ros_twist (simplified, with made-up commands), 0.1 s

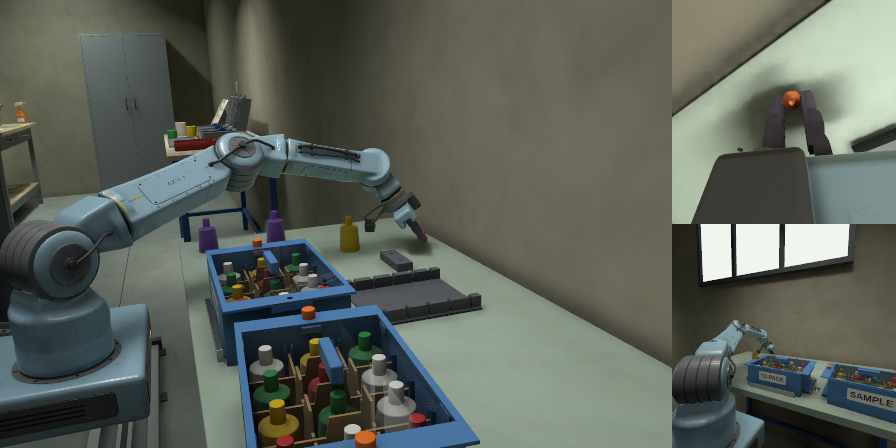R 814 226 34, 54 -20 -82, -35 -94 -1, 16. Base. Camera 252 -959 401, 28 93 -25, 95 -30 -4

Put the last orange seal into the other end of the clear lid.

twist: {linear: {x: -0.108, y: -0.147, z: 0.125}, angular: {x: 0.41, y: 0.31, z: -0.33}}
gripper: {position: 0.000}
cmd_vel: {linear: {x: 0.000, y: 0.000}, angular: {z: 0.00}}
